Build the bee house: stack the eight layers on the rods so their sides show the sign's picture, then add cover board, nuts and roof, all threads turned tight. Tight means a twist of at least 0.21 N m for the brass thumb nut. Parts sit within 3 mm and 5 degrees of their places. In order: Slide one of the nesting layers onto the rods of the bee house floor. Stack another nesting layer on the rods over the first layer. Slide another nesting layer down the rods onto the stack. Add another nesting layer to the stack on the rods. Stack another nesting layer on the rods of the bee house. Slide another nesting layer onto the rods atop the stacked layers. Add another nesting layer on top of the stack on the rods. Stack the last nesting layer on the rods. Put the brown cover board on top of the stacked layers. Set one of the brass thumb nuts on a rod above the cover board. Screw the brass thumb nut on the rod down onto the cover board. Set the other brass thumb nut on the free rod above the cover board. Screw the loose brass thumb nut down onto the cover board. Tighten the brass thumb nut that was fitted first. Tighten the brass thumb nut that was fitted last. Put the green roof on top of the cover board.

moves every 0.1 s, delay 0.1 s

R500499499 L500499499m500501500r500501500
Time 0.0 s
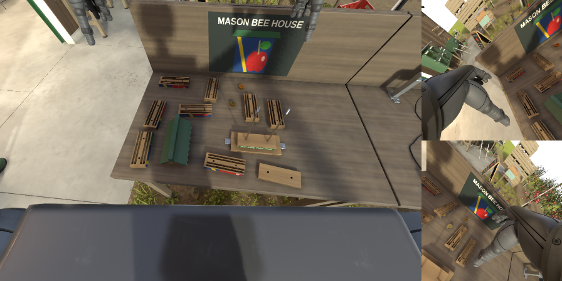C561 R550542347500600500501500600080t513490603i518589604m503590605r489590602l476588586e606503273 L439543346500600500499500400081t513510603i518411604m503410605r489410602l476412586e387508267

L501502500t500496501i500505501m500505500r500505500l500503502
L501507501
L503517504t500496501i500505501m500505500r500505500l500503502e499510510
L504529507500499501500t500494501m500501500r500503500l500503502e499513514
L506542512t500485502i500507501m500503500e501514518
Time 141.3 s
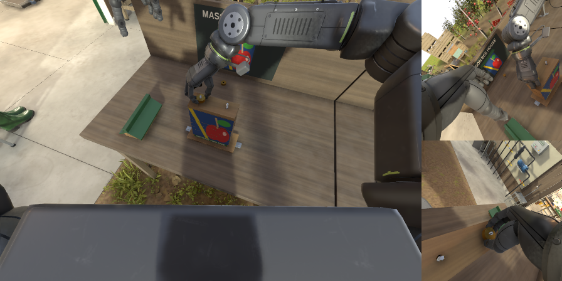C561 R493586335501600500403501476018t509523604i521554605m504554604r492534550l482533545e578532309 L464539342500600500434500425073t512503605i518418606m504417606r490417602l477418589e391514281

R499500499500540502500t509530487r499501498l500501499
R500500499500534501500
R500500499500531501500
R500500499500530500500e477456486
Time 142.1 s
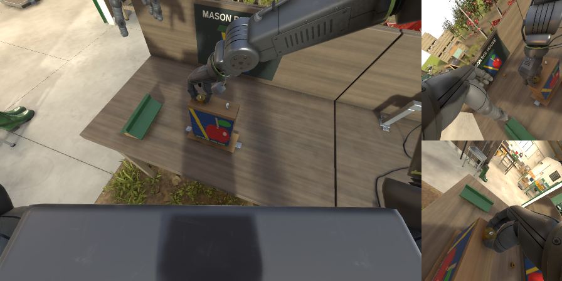C561 R493586335500600500416501554018t509523604i520554605m504554604r491535547l482535543e574507301 L465539342500600500434500425073t512503605i518418606m504417606r490417602l477418589e392514281

R499500499500546500500
R499500500501553500500t512529487i498487495r500501500
R499500500502555500500e470500508
R499500500502551500500e474510512
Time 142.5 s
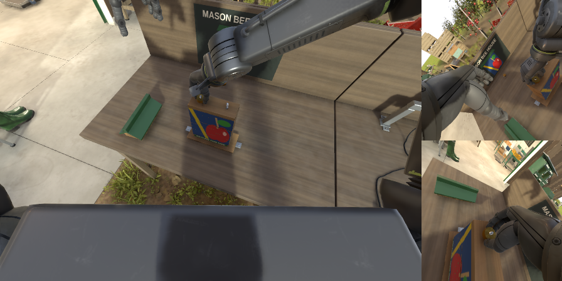C561 R493586335501600499449502586018t509524604i520554605m504555604r492536547l482535542e570505301 L464539342500600500434500425073t512503605i518418606m504417606r490417602l477418589e391514281

R499500500502543500500e480517515
R500500500501530500500t513530486m500489495
hold
Rt515530486
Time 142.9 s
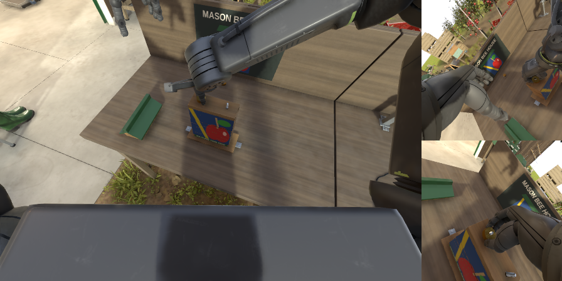C561 R493586335500600500489500599018t508524604i521554604m505555604r492536547l482535542e563508304 L465539342500600500434500425073t512503605i518418606m504417606r490417602l477418589e391514281

hold
hold
R499500500t516530486i497486495m500488495
Ll500502501
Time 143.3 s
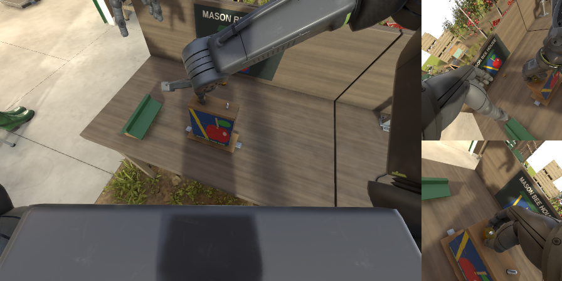C561 R493586335500600500493500600018t509524604i521554604m505555604r492536547l482535542e562509305 L465539342500600500434500425073t512503605i518418606m504417606r490417602l477418589e391514281

Lt500501500i500499500r500502500
Lt500503500i501497500m500498500r500517499l500507503
Lt500506499i501495499m501495500r501541484l503527501
Lt500506499i502495499m501494500r502546463l505546484
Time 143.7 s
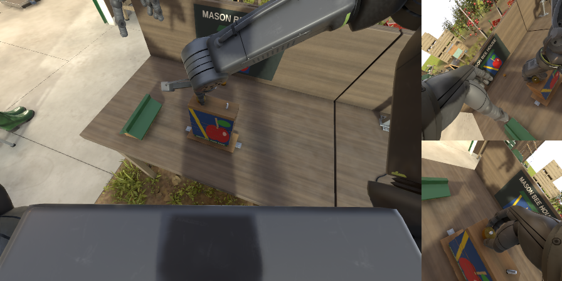C561 R493586335500600500493500600018t510524604i521555605m506555604r492536547l482535542e562509305 L464539342500600500434500425077t512505605i519415606m504416606r490427602l477423591e391514281

Rt516530486 Li501496499m501495500r502530458l504541463
Lr501510470l501519463
Ll500503477
Lr500500496l501499492
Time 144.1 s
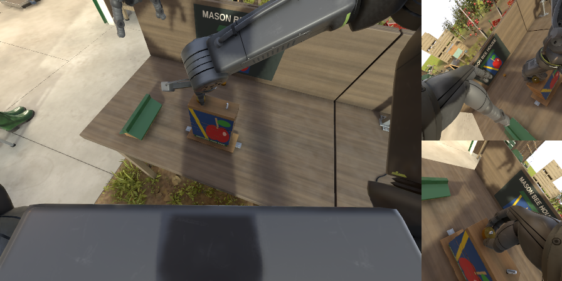C561 R493586335500600500493500600018t511524604i521555605m506555604r492536547l482535542e562509305 L464539342500600500434500425081t512510603i520411604m505411606r491466560l481469559e391514281

Rt511523491i497489496m499491496 Lr500500498l501500496
Rt505508498i499496499m500497499 Ll501500498
Rt500499500i500501500m500501500
Rt500499500
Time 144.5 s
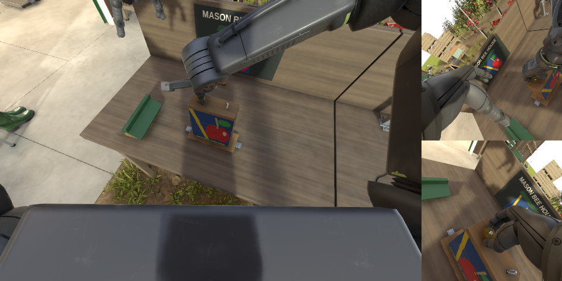C561 R493586335500600500493500600020t510523604i520555605m505555604r492536547l482535542e562509305 L464539342500600500434500425081t512510603i520411604m505411606r491466556l482468551e391514281

Rt501499500i500502500m500502500 L500500499t500493501i500505501m501503499
R500500499t502499500i500503500m500503500 L501504501500499500500t500488501i500511501m501508499
Rt503494500i500506500m500506500r500499501l500499501 L503510505500498500500t500485501i500514501m500511500
Rt504490501i500509501m500509501r500498503 L507521511500495500500t500488500i500512500m500513500
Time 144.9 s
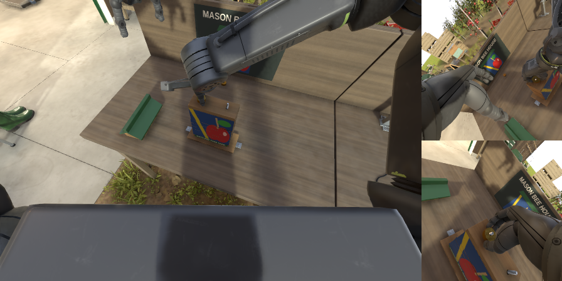C561 R493586335500600500494500600024t509521604i521557605m505557604r492536547l482535542e562509305 L465539343500600500434500424077t512504604i520416605m505414605r491466556l482468551e392514281

R500499499t505489500m500506501r500498505l500498504 L510532518500493500500t500488500i500511500m500513500
R501495499t504491500i500506500l500499503 L513544525500490500500t500493500i500509500m500512500e512506518
R503489500t502497500i499505500m500501500l501499505 L515553530500488500500t500494500i500505500m500505500e516507523
R509479501500497500500t499502500i499502500m500501500r500500502 L517559533501487500500i500503500m500505500e519509526
